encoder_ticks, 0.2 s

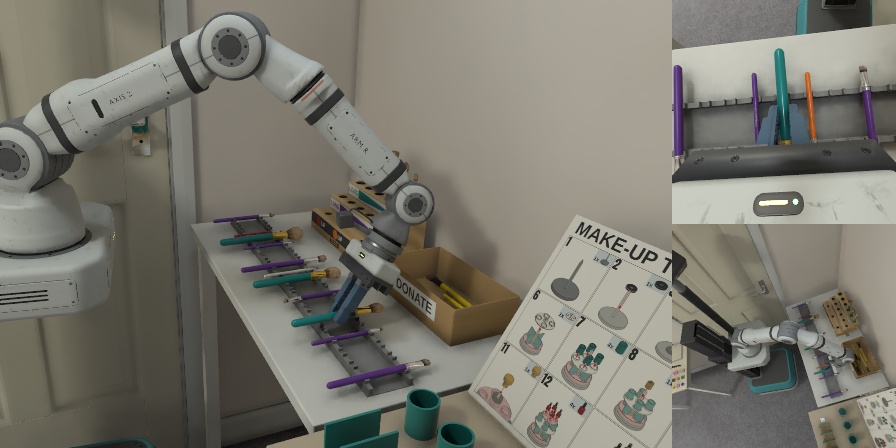R joints 20 57 79 -16 75 -19, 542 -241 39, -54 -8 -84, -12 99 -1, 12. Torso joints 467. Camera 259 -1057 522, 29 89 -35, 95 -30 4
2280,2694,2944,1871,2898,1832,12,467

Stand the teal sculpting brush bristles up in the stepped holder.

2260,2630,2987,1881,2874,1833,0,467
